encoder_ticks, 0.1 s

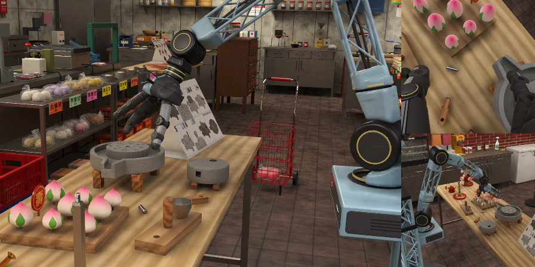R joints 26 14 26 114 27 33 21, 716 62 214, 39 34 -86, 72 -69 5, 139, tips 0 -82 181, 30 125 157, 0 81 182, -30 125 157. Torso joints 378. Camera 313 1403 539, 17 -96 -22, -98 -18 3
2346,2212,2347,3344,2360,2422,2283,139,0,-82,181,30,125,157,0,81,182,-30,125,157,378

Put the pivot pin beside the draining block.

2346,2211,2347,3344,2360,2422,2284,152,0,-92,176,30,124,157,0,91,178,-30,124,157,378
